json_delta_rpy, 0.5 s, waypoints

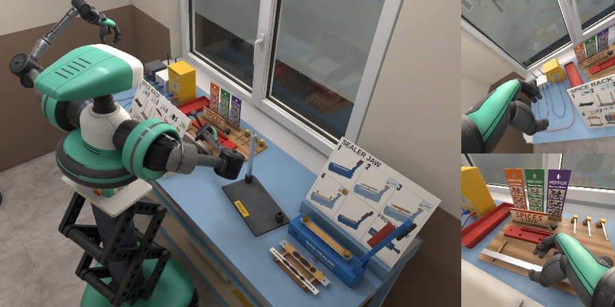R 547 23 66, 2 60 -80, 98 -17 -10, 32, tips 15 23 125, 24 70 126, 6 70 125, -10 40 66, -21 39 60. L 438 449 463, -1 1 -100, -100 0 1, 44, tips 15 -17 125, 24 -76 125, 6 -76 125, -10 -40 66, -21 -39 59. Base. Camera -627 -939 1317, 62 42 -66, 59 -81 4

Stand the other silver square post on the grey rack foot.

{"right": {"position": {"x": -3.0, "y": 5.9, "z": -0.9}, "rotation": {"roll": 1.1, "pitch": 0.3, "yaw": -0.9}, "thumb": {"thumb_x": -0.3, "thumb_y": -0.7, "thumb_z": 0.0}, "index": {"index_x": -0.5, "index_y": 0.1, "index_z": 0.0}, "ring": {"ring_x": 0.0, "ring_y": -0.1, "ring_z": -0.1}, "little": {"little_x": 0.3, "little_y": 0.0, "little_z": 0.1}}, "left": {"position": {"x": 0.0, "y": -0.4, "z": 0.1}, "rotation": {"roll": -0.4, "pitch": -0.3, "yaw": 0.1}, "thumb": {"thumb_x": 0.2, "thumb_y": -0.2, "thumb_z": -0.8}, "index": {"index_x": 0.0, "index_y": -0.3, "index_z": -0.1}, "middle": {"middle_x": 0.0, "middle_y": -0.2, "middle_z": 0.1}, "ring": {"ring_x": -0.2, "ring_y": -0.4, "ring_z": 0.7}, "little": {"little_x": 0.2, "little_y": -0.2, "little_z": 0.2}}, "base": {"forward": 0.3, "left": 0.3, "turn_left": 0.0}}
